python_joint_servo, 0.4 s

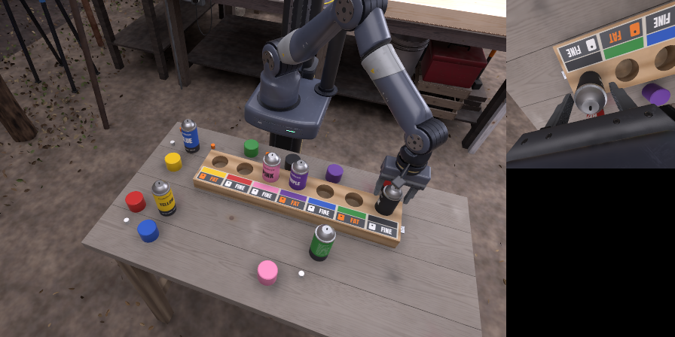R joints -54 51 68 0 61 53, 378 440 108, 0 0 -100, 1 -100 0, 70. Torso joints 554. Base. Camera 1019 262 820, -62 -23 -75, -37 93 2
arm.servo_j([-0.945, 0.887, 1.194, 0.001, 1.062, 0.933])
arm.gripper.move(0.070)
torso.move(0.554)
base.move(0.000, 0.000, 0.000)

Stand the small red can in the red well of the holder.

arm.servo_j([-0.976, 0.834, 1.221, -0.003, 1.088, 0.973])
arm.gripper.move(0.074)
